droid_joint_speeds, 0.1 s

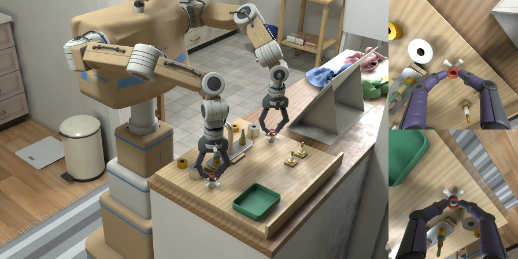R joints 104 1 -131 54 -62 34 -78, 509 -182 77, 0 0 -100, -71 -70 0, 19, tips 0 -17 146, 0 18 146. L joints 103 1 -129 53 -64 32 10, 509 176 77, 0 0 -100, 71 70 0, 19, tips 0 18 146, 0 -18 146. Torso joints 545. Base. Camera 1218 -1111 960, -55 65 -52, 76 65 0

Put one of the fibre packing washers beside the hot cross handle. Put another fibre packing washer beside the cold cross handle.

[-0.06, -0.03, -0.04, -0.09, 0.04, 0.02, -0.02, 0.97, 0.000, 0.000, 0.000, 0.000, 0.000, 0.000, -0.05, -0.02, -0.03, -0.06, 0.03, 0.00, -0.01, 0.97, 0.000, 0.000, 0.000, 0.000, 0.000, 0.000, 0.000, 0.000, 0.000, 0.00]
